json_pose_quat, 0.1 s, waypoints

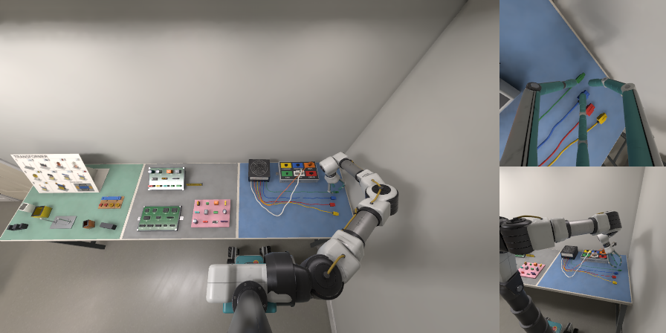R 511 -583 62, -11 -47 -88, -93 -25 26, 28, tips 0 -21 199, 17 10 199, -18 10 200. Base. Camera 41 -12 1201, 49 0 -87, -1 -100 -1
{"arm": {"position": [0.511, -0.583, 0.062], "rotation": [0.231, 0.785, -0.568, 0.094], "gripper": 0.028, "thumb": [0.000, -0.021, 0.199], "index": [0.017, 0.010, 0.199], "middle": [-0.018, 0.010, 0.200]}, "base": [0.000, 0.000, 0.000]}

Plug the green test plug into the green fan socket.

{"arm": {"position": [0.511, -0.587, 0.058], "rotation": [0.231, 0.785, -0.567, 0.092], "index": [0.018, 0.010, 0.199]}}
